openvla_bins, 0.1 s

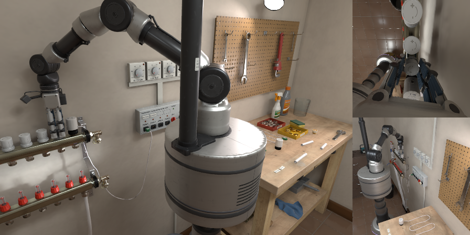R -465 50 894, -2 93 36, -42 -33 84, 40. Camera 689, 2 -93 -36

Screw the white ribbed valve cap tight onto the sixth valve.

127 128 128 129 89 113 93
